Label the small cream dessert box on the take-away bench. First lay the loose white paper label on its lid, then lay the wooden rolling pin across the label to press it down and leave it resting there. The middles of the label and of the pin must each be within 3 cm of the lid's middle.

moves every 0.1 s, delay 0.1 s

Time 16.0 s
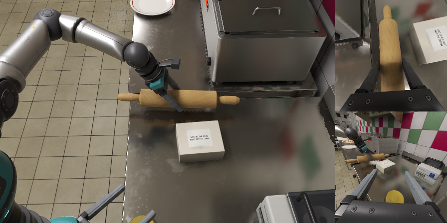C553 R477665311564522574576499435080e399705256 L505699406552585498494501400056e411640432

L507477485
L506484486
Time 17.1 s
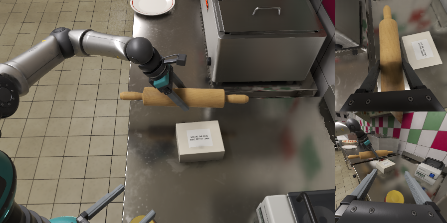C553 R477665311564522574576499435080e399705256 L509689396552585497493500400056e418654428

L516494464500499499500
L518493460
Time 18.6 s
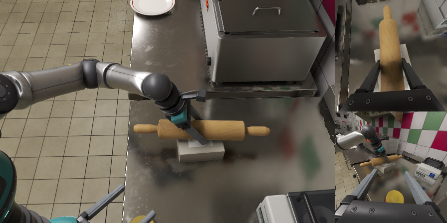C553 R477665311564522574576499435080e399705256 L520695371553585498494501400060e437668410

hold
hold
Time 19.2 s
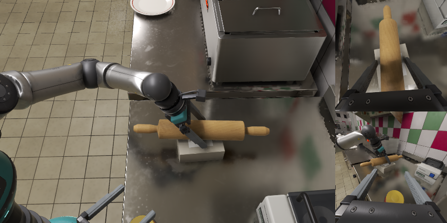C553 R477665311564522574576499435080e399705256 L519694371553585498494501400080e437668410

L489474501
L486471500
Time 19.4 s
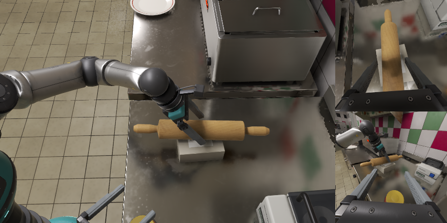C553 R477665311564522574576499435080e399705256 L517689371553585498494501400080e438666410

L481468500
L476466500
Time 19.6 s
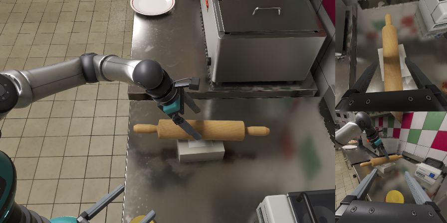C553 R477665311564522574576499435080e399705256 L514682371553585498494501400080e438664412

L474468500e497482510
L475472500e494476514
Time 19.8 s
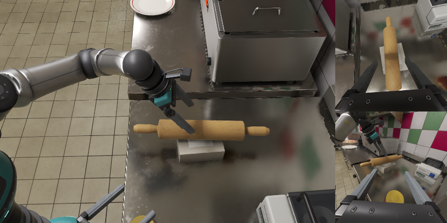C553 R477665311564522574576499435080e399705256 L508674371553585498494501400080e438661413

L480480501e493478513
L487488501e494484509
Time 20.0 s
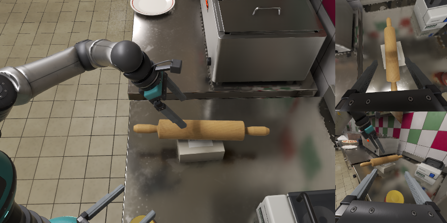C553 R477665311564522574576499435080e399705256 L503668372553585498494501400080e436656416

R500500500 L494494500e497492504
Le499496502
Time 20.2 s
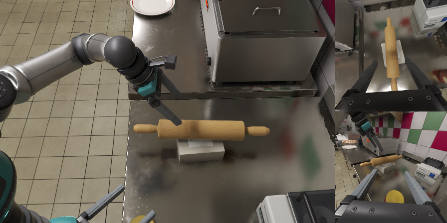C553 R477665311564522574576499435080e399705256 L501666372553585498494501400080e435652418

hold
hold
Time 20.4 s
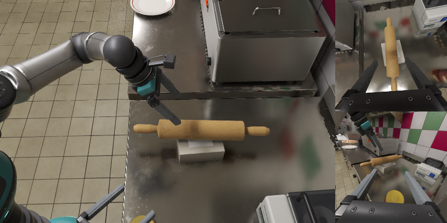C553 R477665311564522574576499435080e399705256 L501666372553585498494501400080e435651419

hold
hold
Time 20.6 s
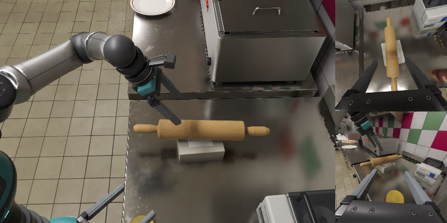C553 R477665311564522574576499435080e400705256 L501666372553585498494501400080e435651419

hold
hold
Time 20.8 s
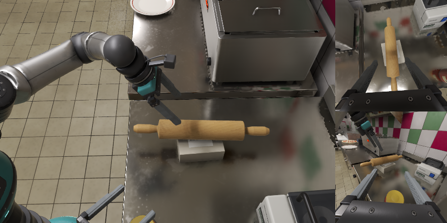C553 R477665311564522574576499435080e400705256 L501666372553585498494501400080e435651419

hold
hold
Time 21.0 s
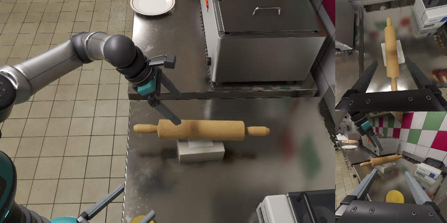C553 R477665311564522574576499435080e400705256 L501666372553585498494501400080e435651419

hold
hold
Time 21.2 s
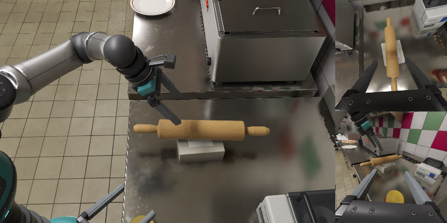C553 R477665311564522574576499435080e400705256 L501666372553585498494501400080e435651419

done
